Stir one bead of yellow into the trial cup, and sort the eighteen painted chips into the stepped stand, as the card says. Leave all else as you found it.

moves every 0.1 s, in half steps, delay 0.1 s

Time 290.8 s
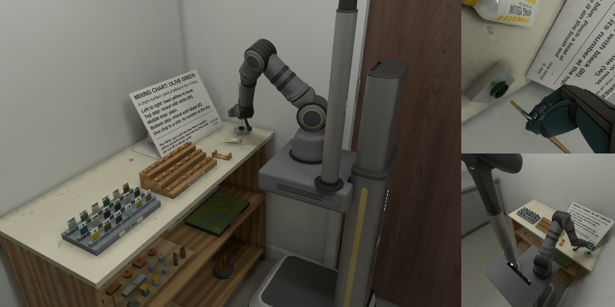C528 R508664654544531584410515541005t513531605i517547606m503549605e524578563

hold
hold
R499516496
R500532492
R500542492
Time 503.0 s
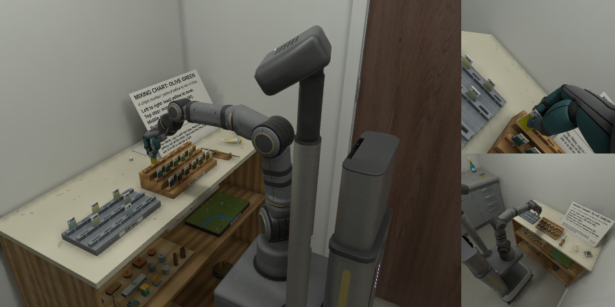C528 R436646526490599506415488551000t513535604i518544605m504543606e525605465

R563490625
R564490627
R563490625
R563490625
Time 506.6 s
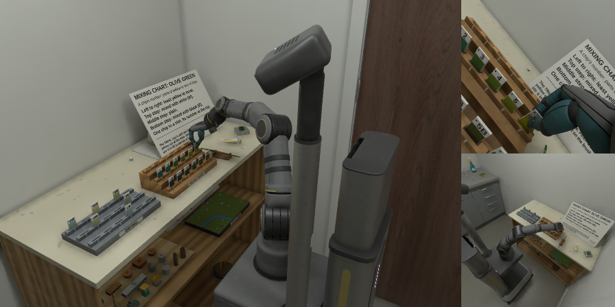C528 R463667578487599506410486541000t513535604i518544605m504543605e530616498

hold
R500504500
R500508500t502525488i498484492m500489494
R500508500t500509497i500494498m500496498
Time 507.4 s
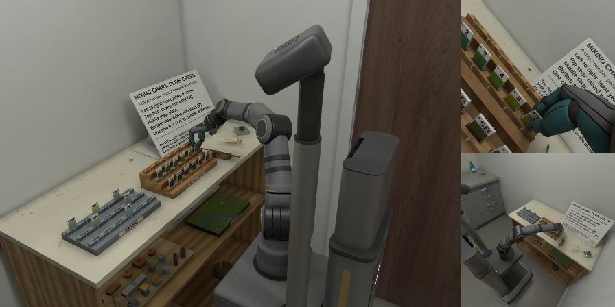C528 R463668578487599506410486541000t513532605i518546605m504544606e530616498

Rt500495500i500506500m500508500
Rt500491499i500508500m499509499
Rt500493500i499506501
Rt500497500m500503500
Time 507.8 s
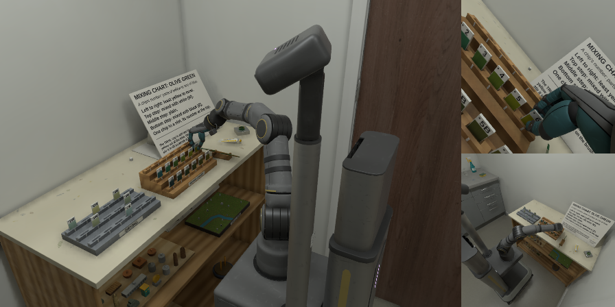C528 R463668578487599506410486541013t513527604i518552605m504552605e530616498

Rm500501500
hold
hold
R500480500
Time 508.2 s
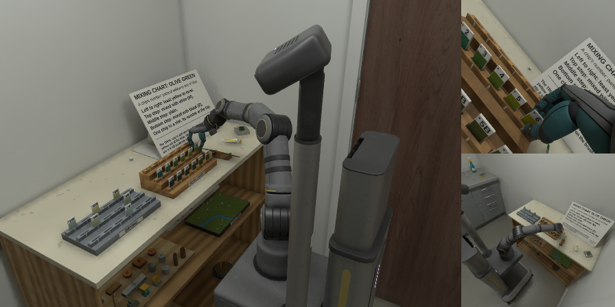C528 R463668578487599506410486541016t513525604i517554606m504554605e530616498

R498460501
R497430497
R495414489
R483406465
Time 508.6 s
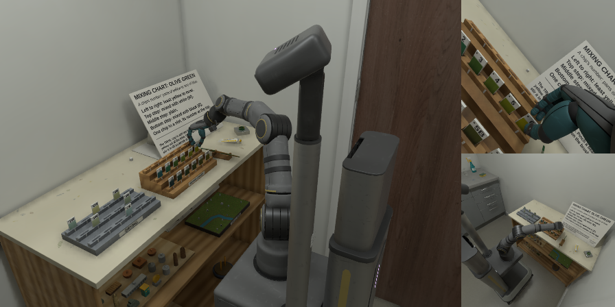C528 R463661578487599507410486541016t513525604i517554606m504554605e529615497

R471412438
R456440409499502498500
R445472389499504498500
R440498380
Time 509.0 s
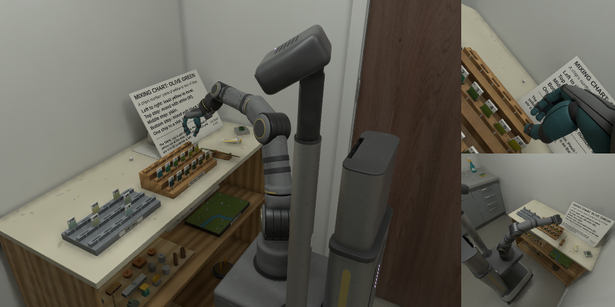C528 R458649568488599507410486542016t513525604i517554606m504554605e527610487

R439510376499504498500
R439516376498504499500
R441516376498504499500
R441516374498504501500
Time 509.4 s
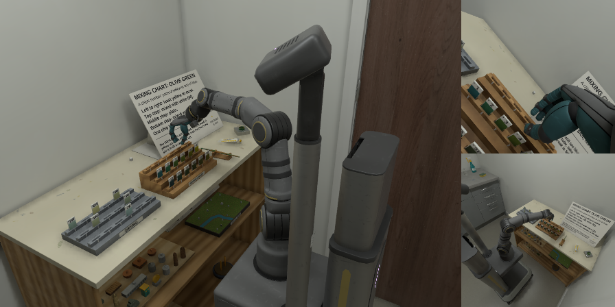C528 R448650548489599507411487544016t513525604i517554606m504554605e526606473

R441516376500504500500
R439516376499504498500
R439516376499504498500
R439516376498504499500
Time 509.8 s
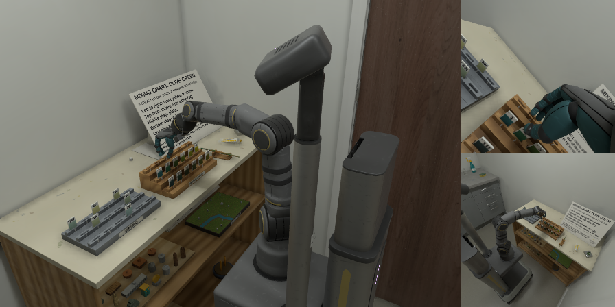C528 R438653528489599507412487546016t513525604i517554606m504554605e526604462

R441516376498504499500e497502457
R439516376498504499500e495504464
R440516378
R444518383500504500500
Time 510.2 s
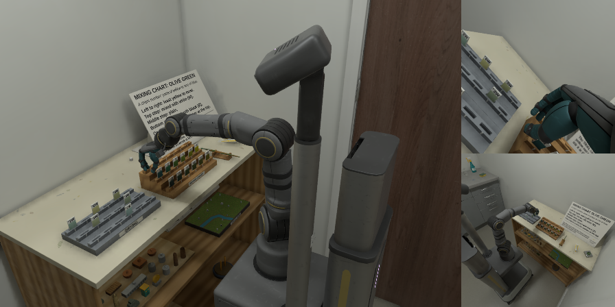C528 R429655508490599506413488549016t513525604i517554606m504554605e525605456

R448520392498506501500
R456522409
R463526428e485500511
R474532447e482502497
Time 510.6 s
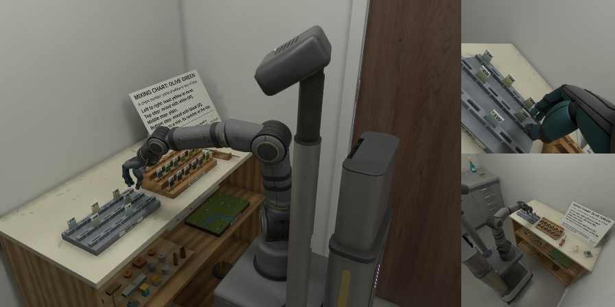C528 R420659490491599506415489551016t513525604i517554606m504554605e523605456

R481538464
R489532478
hold
hold
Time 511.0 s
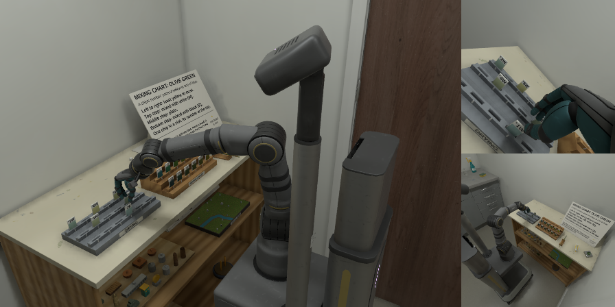C528 R417664484490599506415489551016t513525604i517554606m504554605e521606453

hold
hold
hold
hold
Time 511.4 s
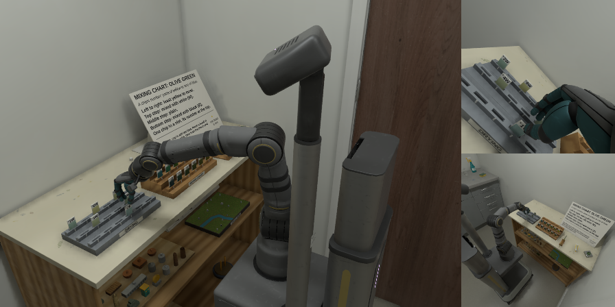C528 R417665484490599506415489551016t513525604i517554606m504554605e521606453

R499500504
hold
R501500504
hold
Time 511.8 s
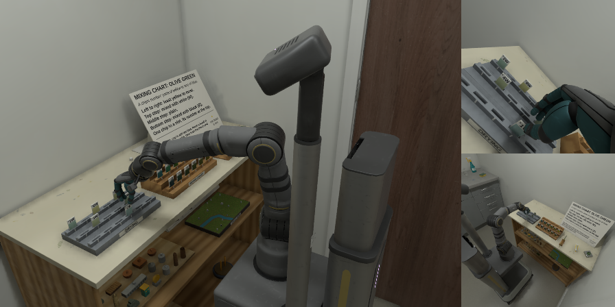C528 R417665484490599506415489551016t513525604i517554606m504554605e521606453

hold
hold
hold
R501518502
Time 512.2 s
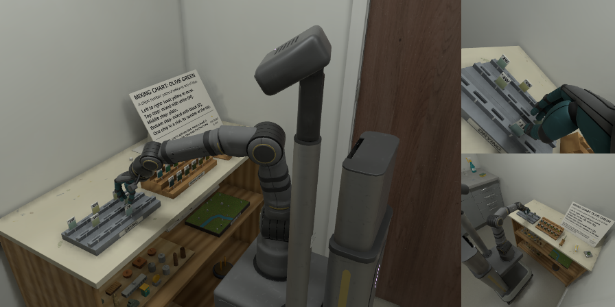C528 R417665484490599506415489551016t513525604i517554606m504554605e521606454

R501536502
R501550502
R501552502
R501536502
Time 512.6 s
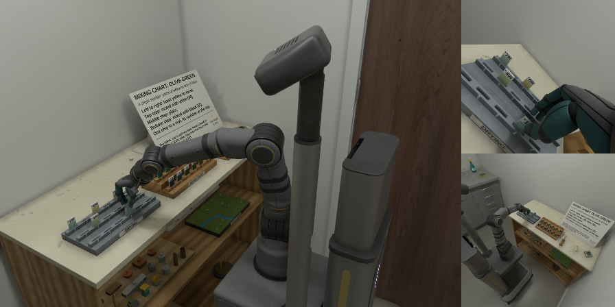C528 R417670484490599506415489551016t513525604i517554606m504554605e519606451

R501520502500500500500
hold
Rt499502500i500496499m500498500
Rt499504500i500493499m500496500
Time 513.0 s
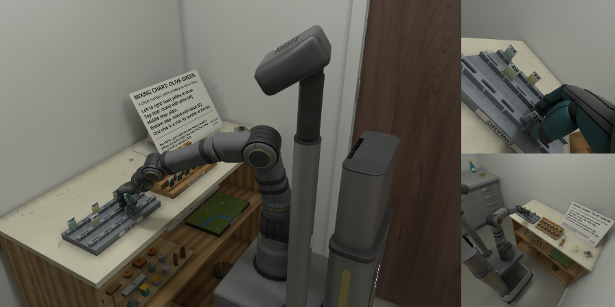C528 R418674484490599506415488551016t513525604i517554606m504554605e518607450

Rm500496500
Rt500504500m500496500
Rt500504500i500496500m500496500
Rt500504500m500496500
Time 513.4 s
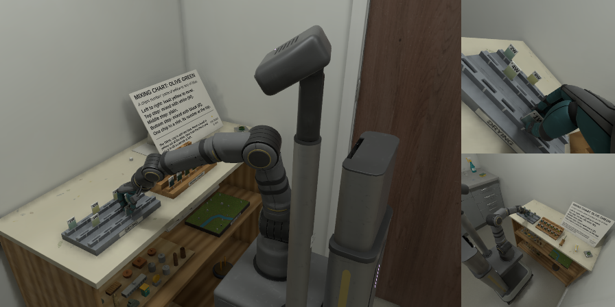C528 R418674484490599506415489551006t513530604i517547605m504549605e518607450

Rt500504500i500496500m500495500
Rt500504500i500496500m500495500
Rt500501500i501500500m500499500
Rt502513495i500492496m500497498
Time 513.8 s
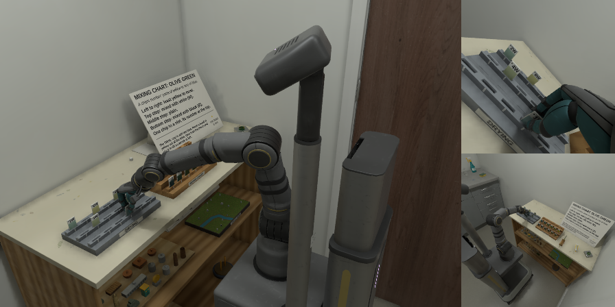C528 R418674484490599506415488551000t513532605i517544606m504545606e518606450

Rt503526487i499484491m500493495
Rt505533480i498479488m501490494
Rt505531481m501490494
Ri499478488m501489494
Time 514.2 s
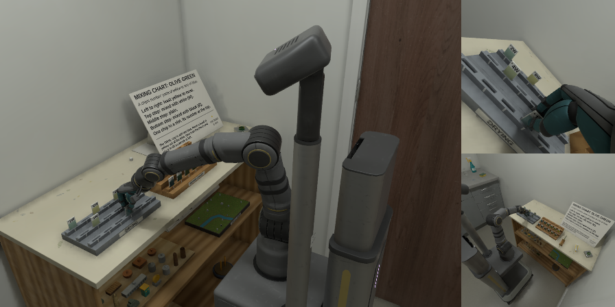C528 R418674484490599506415489551000t513535604i517544605m505545605e518607450

hold
hold
R499480502
R499458502
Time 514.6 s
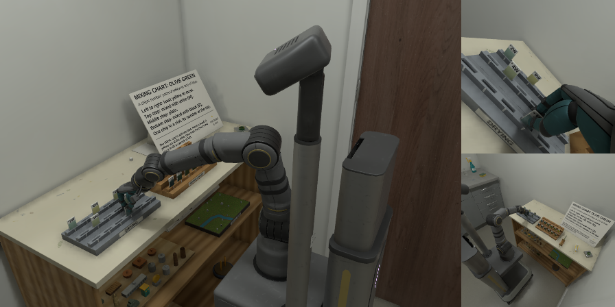C528 R418674484490599506415489551000t513535604i517543605m507544604e518606451

R499428504
R502410514
R506404540
R508410569
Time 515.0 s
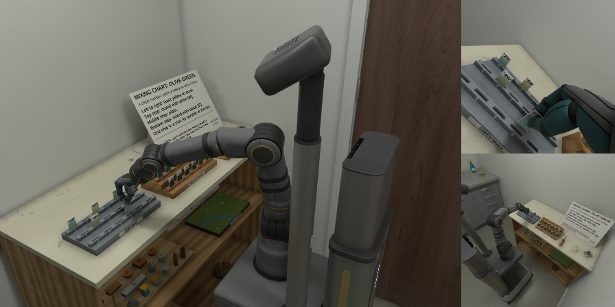C528 R417663485490599506415488551000t513535604i517543605m507544605e522605455

R512434601
R514460621m497488493
R516484635
R515496640
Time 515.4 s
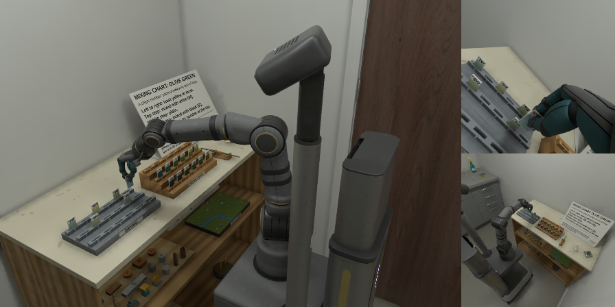C528 R419652501490599506415489551000t513535603i517544605m505545605e524605470

R515502640t506530482i498478487m500489494
R516502635
R514504621502500501500
R513508605
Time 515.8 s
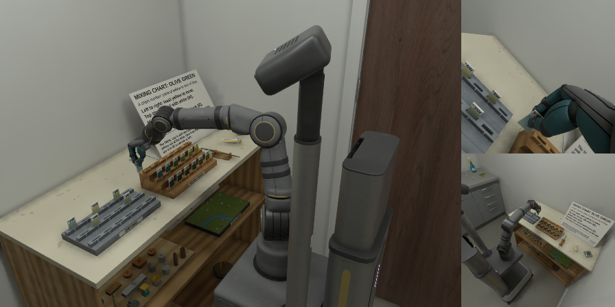C528 R422652523490599505415489551000t513535604i518543605m504545605e524609484

R510514581
R509520562e500520542
R503516539
hold
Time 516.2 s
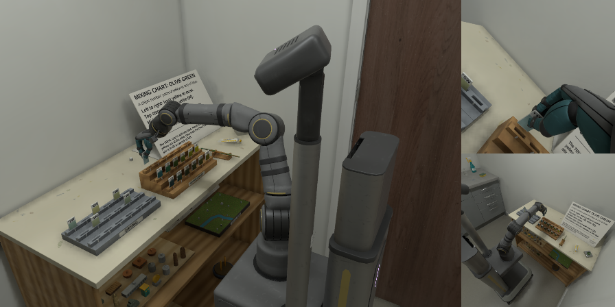C528 R424654536490599506415488551000t513535604i518543605m504545605e524613491

hold
hold
hold
R501508502499506502500
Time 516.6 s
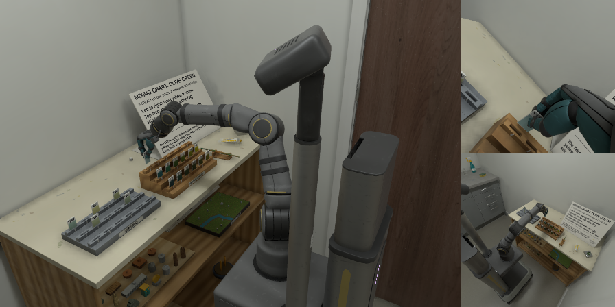C528 R424655537490599507415488551000t513535604i518543605m504545605e524613492

R501516502499510504500
R502520501499510504500
R502520499
R501516502
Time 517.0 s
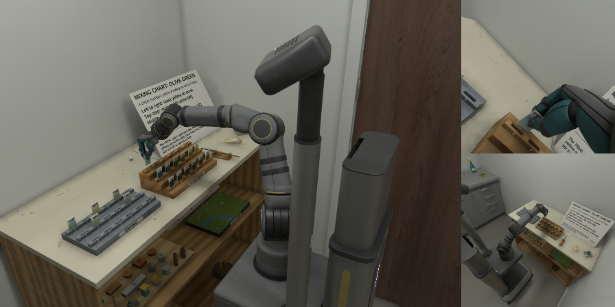C528 R424657537488599507417486554000t513535604i518543605m504545605e524612491

R501516502
R501518502
R500518500
R500514500
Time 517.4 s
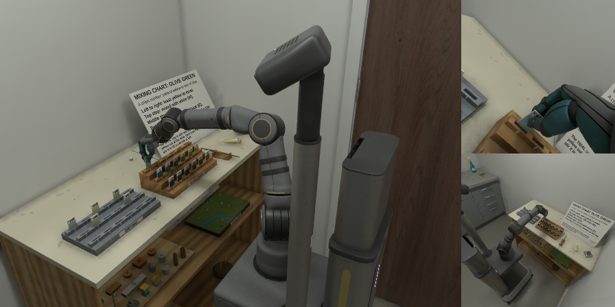C528 R424660538488599507418486555000t513535604i518543605m504545605e524612491

hold
hold
hold
hold
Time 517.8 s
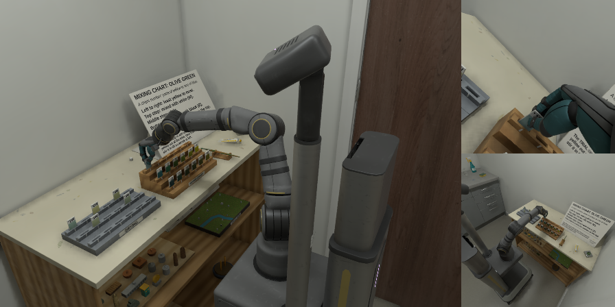C528 R424662538488599507418486555000t513535604i518543605m504545605e524612491

R500504500
R500508500t504524488i498483491m500491495
R500510500t501508497i499494498m500497499
Rt500499500i500501500m500501500
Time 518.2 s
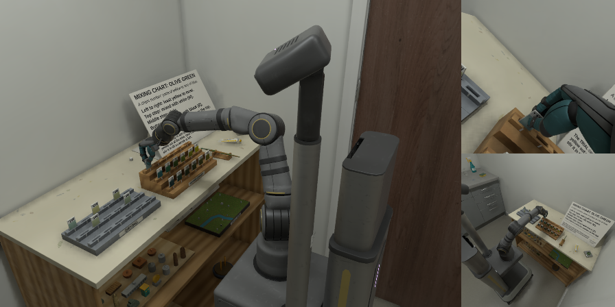C528 R424662537488599507418486555000t513535604i518543605m504545605e524612491

Rt500499500i500501500
Rt500499500i500502500m500502500
Rt500499500i500502500m500503500
Rt500495500i500506500m500506500
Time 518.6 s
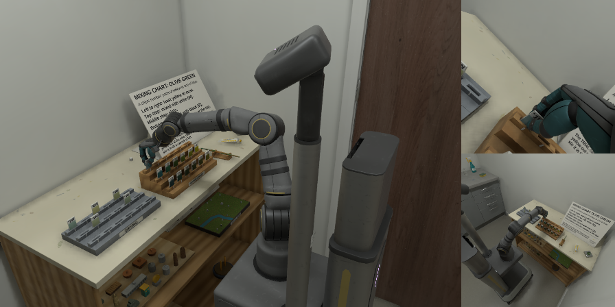C528 R424663537488599507418486555001t512532604i518546605m504547605e524612491

Rt500492500i500507500m500506500
Rt500494500
hold
Rm500501500
